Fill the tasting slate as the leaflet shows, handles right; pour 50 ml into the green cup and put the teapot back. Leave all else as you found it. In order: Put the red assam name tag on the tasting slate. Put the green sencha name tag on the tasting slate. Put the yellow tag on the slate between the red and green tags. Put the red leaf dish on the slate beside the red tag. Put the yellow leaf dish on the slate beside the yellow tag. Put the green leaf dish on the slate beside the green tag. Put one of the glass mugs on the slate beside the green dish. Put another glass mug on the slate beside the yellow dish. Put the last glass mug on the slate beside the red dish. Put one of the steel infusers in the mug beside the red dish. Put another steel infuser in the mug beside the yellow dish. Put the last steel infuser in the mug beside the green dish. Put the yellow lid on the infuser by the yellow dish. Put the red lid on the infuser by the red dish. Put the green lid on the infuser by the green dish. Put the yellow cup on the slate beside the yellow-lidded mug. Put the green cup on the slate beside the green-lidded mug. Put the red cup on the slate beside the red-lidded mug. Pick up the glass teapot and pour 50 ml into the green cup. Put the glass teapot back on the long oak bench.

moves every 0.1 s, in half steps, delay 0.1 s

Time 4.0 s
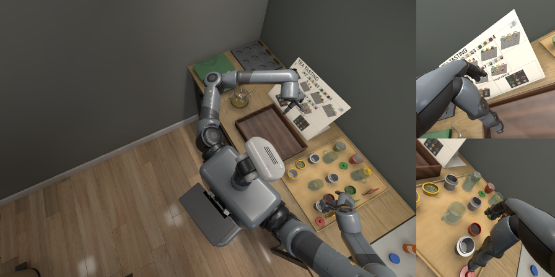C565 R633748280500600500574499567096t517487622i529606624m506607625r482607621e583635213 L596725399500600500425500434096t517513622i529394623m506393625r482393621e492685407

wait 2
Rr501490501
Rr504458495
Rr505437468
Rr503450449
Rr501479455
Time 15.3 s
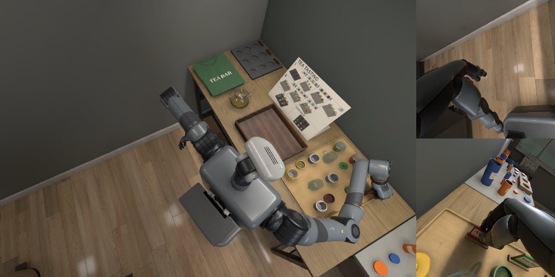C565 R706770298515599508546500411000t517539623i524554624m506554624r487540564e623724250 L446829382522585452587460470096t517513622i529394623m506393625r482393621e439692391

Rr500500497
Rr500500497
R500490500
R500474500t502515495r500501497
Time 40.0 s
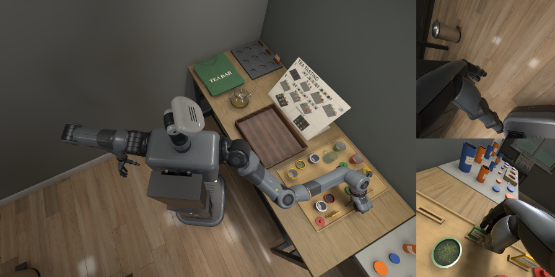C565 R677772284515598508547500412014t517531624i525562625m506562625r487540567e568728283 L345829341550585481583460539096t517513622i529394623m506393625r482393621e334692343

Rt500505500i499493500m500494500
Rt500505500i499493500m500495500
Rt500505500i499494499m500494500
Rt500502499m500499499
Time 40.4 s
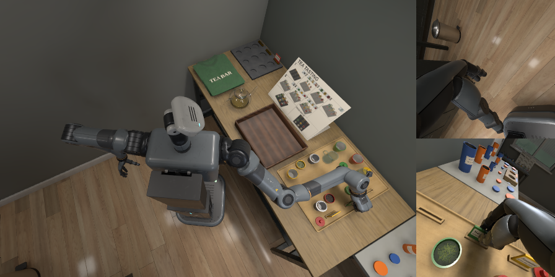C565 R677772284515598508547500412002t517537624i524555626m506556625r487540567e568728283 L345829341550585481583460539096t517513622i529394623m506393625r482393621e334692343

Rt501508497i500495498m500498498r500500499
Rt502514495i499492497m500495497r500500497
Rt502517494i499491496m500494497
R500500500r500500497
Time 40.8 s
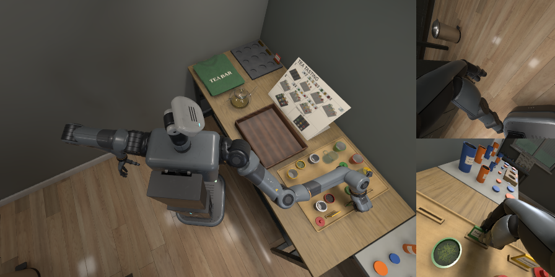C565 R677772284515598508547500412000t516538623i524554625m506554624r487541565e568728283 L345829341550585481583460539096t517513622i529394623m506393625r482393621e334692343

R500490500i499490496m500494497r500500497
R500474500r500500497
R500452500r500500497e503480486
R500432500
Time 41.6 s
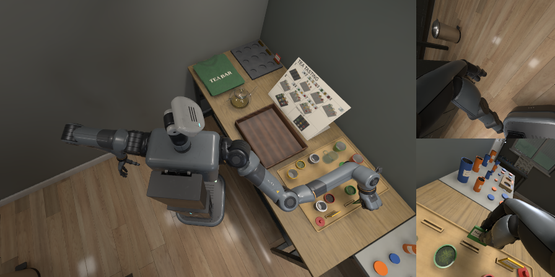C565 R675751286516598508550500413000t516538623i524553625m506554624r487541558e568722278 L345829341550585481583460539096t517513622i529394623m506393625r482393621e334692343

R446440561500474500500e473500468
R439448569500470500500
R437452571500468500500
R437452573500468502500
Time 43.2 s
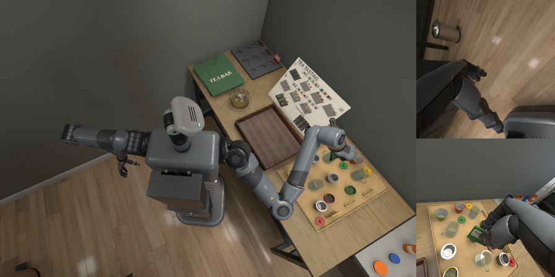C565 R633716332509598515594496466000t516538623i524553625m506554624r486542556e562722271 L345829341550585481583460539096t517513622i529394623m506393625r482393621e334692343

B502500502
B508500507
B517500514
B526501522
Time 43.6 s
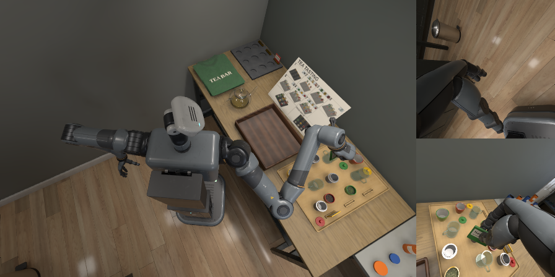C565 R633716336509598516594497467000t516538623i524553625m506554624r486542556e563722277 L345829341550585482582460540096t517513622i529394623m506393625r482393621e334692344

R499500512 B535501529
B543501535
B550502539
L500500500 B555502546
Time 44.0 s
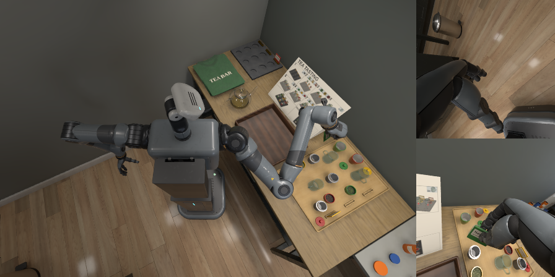C565 R630716369507598516597497476000t516538623i524553625m506554624r486542556e566722305 L343829347551585487578460548096t517513622i529394623m506393625r482393621e331692348

R499500504 B561503551
Rt503516494m500495498r500501500 B565503554
L497502501 B568504557
B570504558
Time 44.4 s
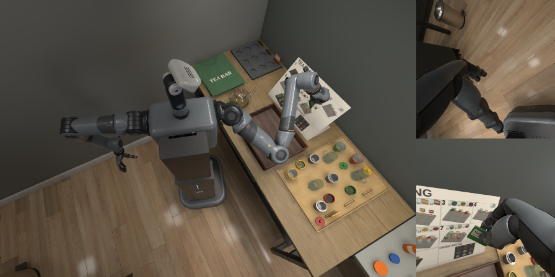C565 R619717421505598517600497492000t516539623i524553625m506555624r486543556e565722350 L339829354553585495570460560096t517513622i529394623m506393625r482393621e326692354

B571504559
B570504557
L500500500 B568504556
B566503554
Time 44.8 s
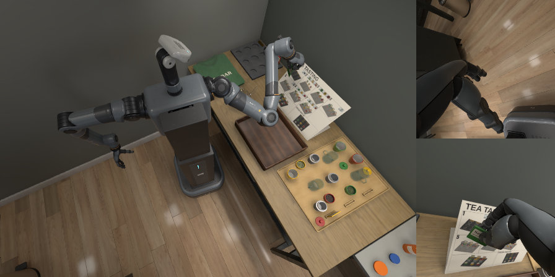C565 R596717479502598518600497509000t516539623i524554625m506555624r486543556e556722398 L332829362553585504558460571096t517513622i529394623m506393625r482393621e320692360

B562503551
B556503547
B550502542
B544502534
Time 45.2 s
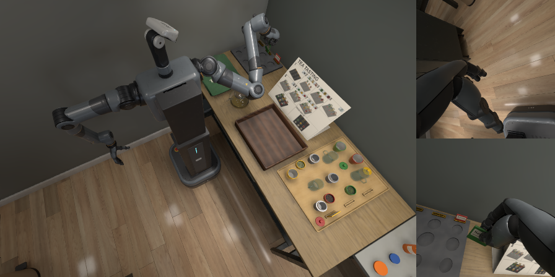C565 R568717523499598517597497524000t516539623i524554625m506555624r486543556e542722436 L325829368552585512547460579096t517513622i529394623m506393625r482393621e314692364

B536501528
B527501523
R503500495 B518501515
R507498492 L502500499 B509501508
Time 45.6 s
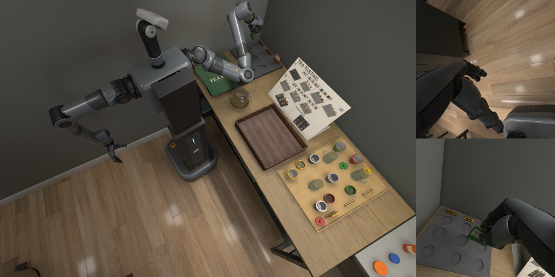C565 R551717545498598517595497532000t516539623i524554625m506555624r486543556e533722453 L321829372551585516540460583096t517513622i529394623m506393625r482393621e311692366

hold
hold
hold
L498500501
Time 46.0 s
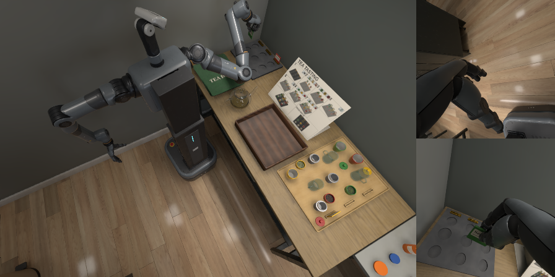C565 R551716546497598518595497532000t516539623i524554625m506555624r486543556e533722454 L321829372550585517540460583096t517513622i529394623m506393625r482393621e311692367

hold
R498500501
hold
hold
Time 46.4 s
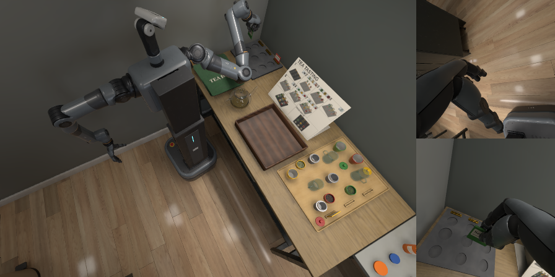C565 R550716547497598518594497533000t516539623i524554625m506555624r486543556e533722454 L320829372550585517540460583096t517513622i529394623m506393625r482393621e311692366

hold
R501502502 B500500500
R508508511
R517518522500498500500
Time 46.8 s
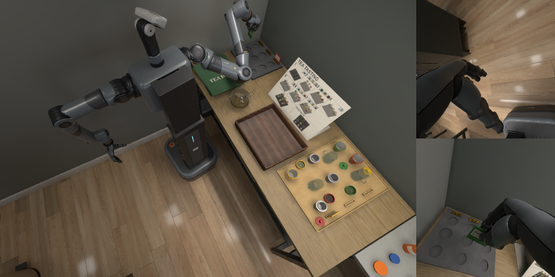C565 R550717547497598518594497533000t516539623i524554625m506555624r486543556e533722455 L321829372550585517539460583096t517513622i529394623m506393625r482393621e311692366

R526530538500496500500
R536540551500496500500
R544548562502496499500
R550552570500494497500e506492531
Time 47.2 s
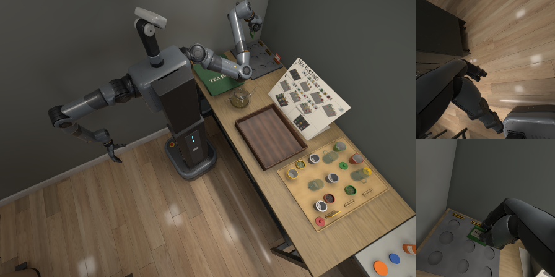C565 R556723556497598517594497535000t516539623i524554625m506555624r486543556e533722459 L321829372550585517539460583096t517513622i529394623m506393625r482393621e311692366

R551556572500494497500e506490538
R553556570502494499500e502492543
R551556572502494499500e499494546
R551556572502494499500e498492554
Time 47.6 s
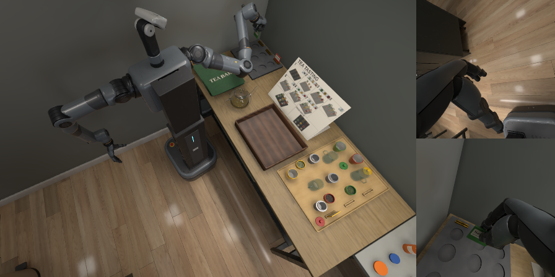C565 R567735571496599517592497539000t516539623i524554625m506555624r486543556e534719469 L321829372550585517540460583096t517513622i529394623m506393625r482393621e311692366

R551556571503494498500e496494558
R549554568503496498500
R542554559502496496500
R533552548502496499500
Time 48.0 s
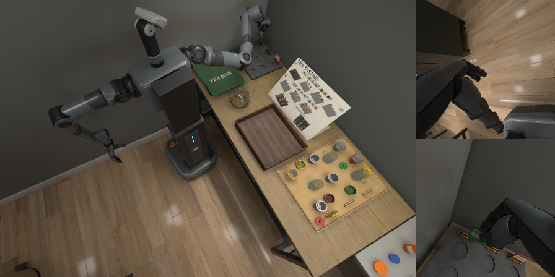C565 R578747587497598517590496543000t516539623i524554625m506555624r486543556e532718482 L321829372550585517540460583096t517513622i529394623m506393625r482393621e311692366

R521550532502498499500
R512546516
R505540506
R501534502
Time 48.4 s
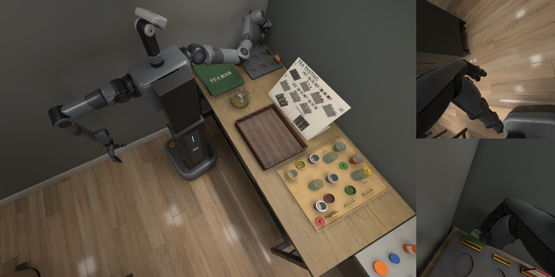C565 R582757593497598517590495544000t516539623i524554625m506555624r486543556e530720487 L321829372550585517540460583096t517513622i529394623m506393625r482393621e311692366

R500520500
hold
hold
hold
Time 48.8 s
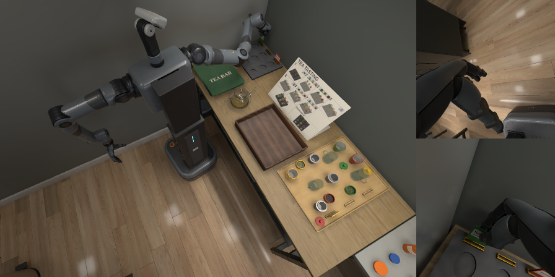C565 R582761593497598518590495544000t516539623i524554625m506555624r486543556e529721487 L321829372550585517540460583096t517513622i529394623m506393625r482393621e311692366

R502508499500500497500
R503518500
R503524500499500496500
R503522500
R503518500499502498500
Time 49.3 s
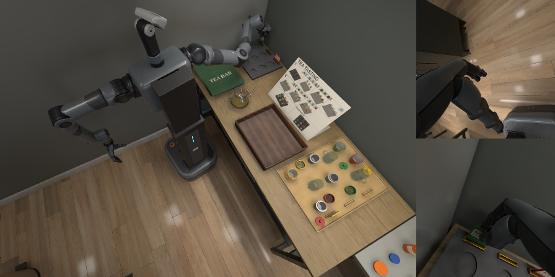C565 R583764593500598517590493544000t516539623i524554625m506555624r486543556e529722487 L321829372550585517540460583096t517513622i529394623m506393625r482393621e311692366

R500512500
R500506500
hold
hold
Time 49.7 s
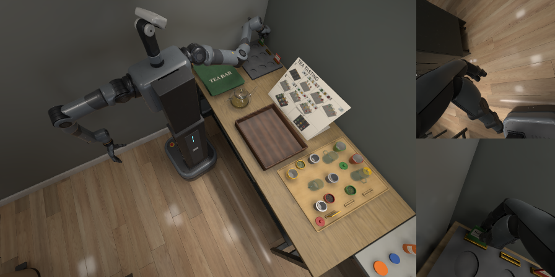C565 R583767593500599517590492543000t516539623i524554625m506555624r486543556e528723488 L321829372550585517540460583096t517513622i529394623m506393625r482393621e311692366

hold
hold
R500506500
R500512500
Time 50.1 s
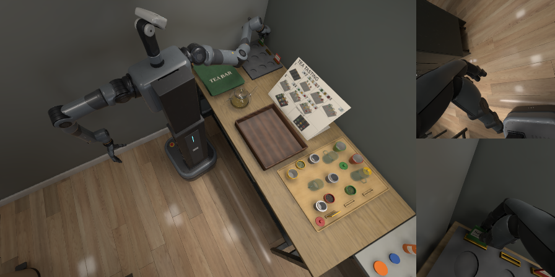C565 R583767593500599517590492543000t516539623i524554625m506555624r486543556e528723488 L321829372550585517540460583096t517513622i529394623m506393625r482393621e311692366

hold
hold
hold
Rt502508498i500495498m500497499
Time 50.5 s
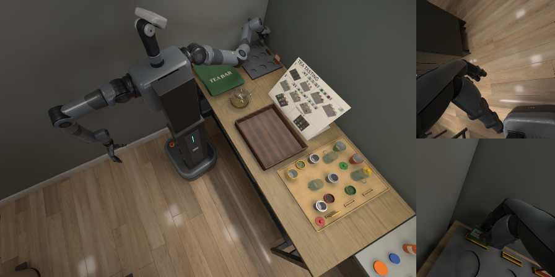C565 R583768593500599517590492543000t516539623i524554625m506555624r486543556e528723488 L321829372550585517540460583096t517513622i529394623m506393625r482393621e311692366

R500500500500498500500t500501500i500499500m500499500
Rt500499500i500501500m500501500e503494498
R500500500500500500500t500499500i500501500m500502500
Rt500498499i500502499m500503499
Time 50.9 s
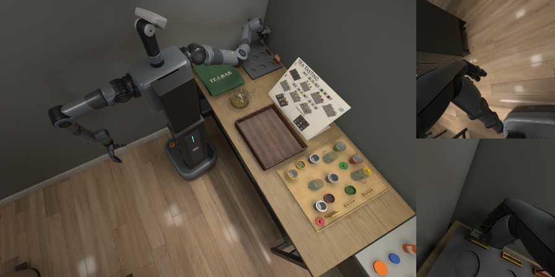C565 R583768593500599517590492544003t516537624i524555625m506556625r486543556e528723488 L321829372550585517540460583096t517513622i529394623m506393625r482393621e311692366

R500496500t500498500i500503500m500503500
R500482500t500494500i501508500m500505500r500498504
R500466500t500496500i501506500r500497506
R498444497r500498507
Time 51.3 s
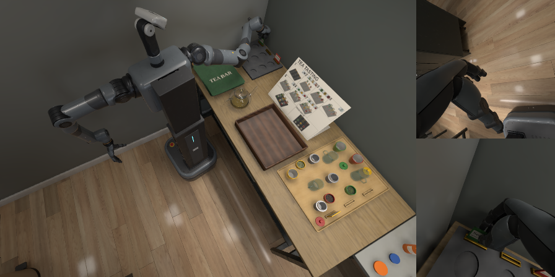C565 R583765593500599517590492544013t516532624i525562625m506561624r487541560e529722487 L321829372550585517540460583096t517513622i529394623m506393625r482393621e311692366

R495426494500502500500r500499506
R490414483t501500500r500500504
R483410470500504500500e520476470
R477408460498506501500r500500501e519476466
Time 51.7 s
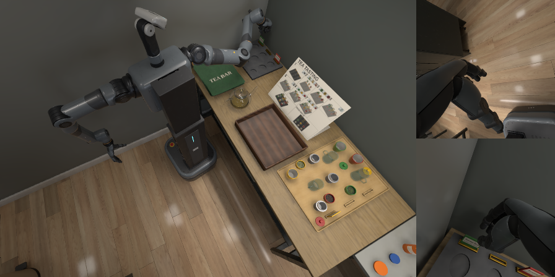C565 R581748589501598517590492542014t517532623i525563625m506562624r487540566e532717483 L321829372550585517540460583096t517513622i529394623m506393625r482393621e311692366

R475408454498506501500r500500501
R472410453497504500500
R471410452497504500500
R471410452496506501500
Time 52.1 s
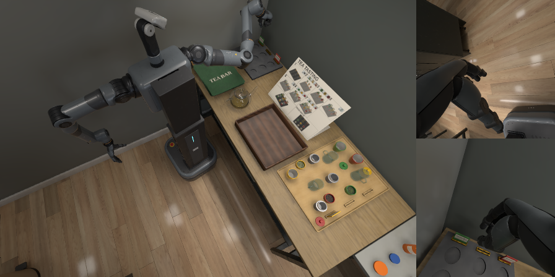C565 R575728579502599517592492539014t517532623i525563625m506562624r487540567e535714476 L321829372550585517540460583096t517513622i529394623m506393625r482393621e311692366

R474412452497506502500e509478486
R476418458497504502500
R480430463497504500500
R482450473498504501500
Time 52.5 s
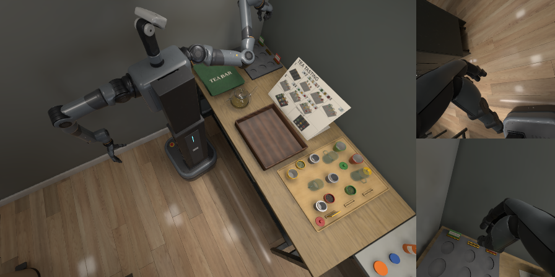C565 R570711569502599515593493536014t517532623i525563625m506562624r487540567e536711474 L321829372550585517540460583096t517513622i529394623m506393625r482393621e311692366

R490466483
R495484494
R499496498
hold
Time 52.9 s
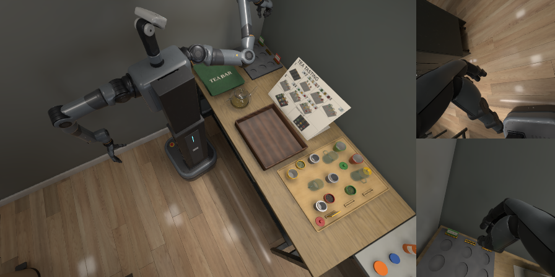C565 R568706567501599515594493535014t517532623i525563625m506562624r487540567e536710474 L321829372550585517540460583096t517513622i529394623m506393625r482393621e311692366

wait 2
B497500495
B492500486
B485500475
R507498492 L502498499 B479501465
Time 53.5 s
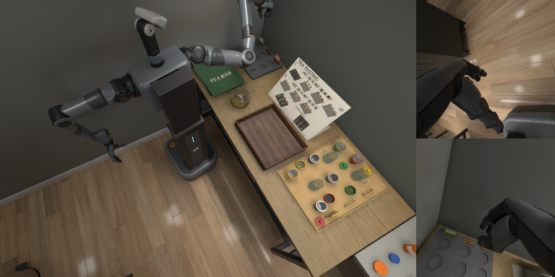C565 R573706562502599514594493532014t517532623i525563625m506562624r487540567e540710467 L320829373551585515542460582096t517513622i529394623m506393625r482393621e311692368

R507498492500502500500 B474501456
R505500493 L500500500 B469501448
B464502442
B461502434
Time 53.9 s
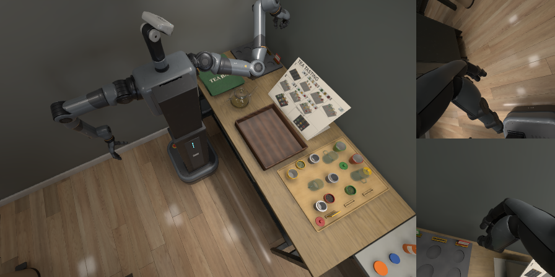C565 R598706530504599514598493518014t517532623i525563625m506562624r487540567e553710439 L321829378552585508553460575096t517513622i529394623m506393625r482393621e311692376

R503498494 B458503428
L501500498 B455503425
L500500500 B452504421
B451504420
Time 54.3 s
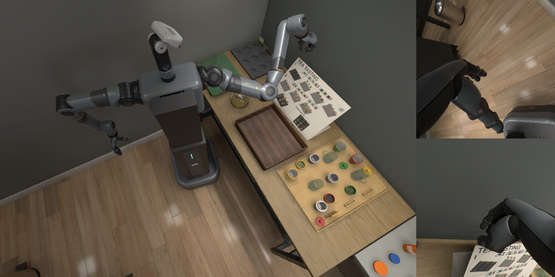C565 R627706474507599512600493496014t517532623i525563625m506562624r487540567e563710394 L324829387553585497568460562096t517513622i529394623m506393625r482393621e313693387

B451504419
B452504422
B454504424
B455503426
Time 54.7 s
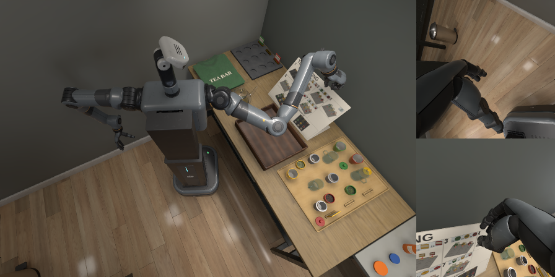C565 R645706405510599511596494472014t517532623i525563625m506562624r487540567e563710344 L329829395550585484581460544096t517513622i529394623m506393625r482393621e319692397

B458503431
B462503437
B466502443
R499500506 B470502453
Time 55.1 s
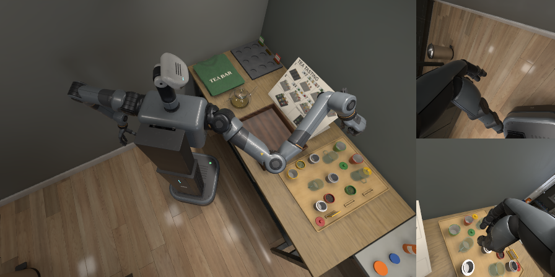C565 R646706346512599509588494453014t517532623i525563625m506562624r487540567e554710305 L335829401546585474588460526096t517513622i529394623m506393625r482393621e325692405

B476501461
L500500500 B482501469
R500500506 B487501478
B493501487
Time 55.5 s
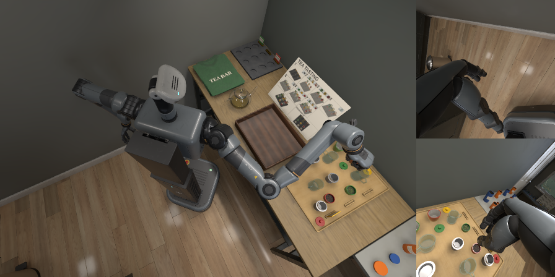C565 R641706315513599507583493444014t517532623i525563625m506562624r487540567e547710286 L338829403543585469590460516096t517513622i529394623m506393625r482393621e328692408

R502500506 L498502500
hold
L500500502
hold
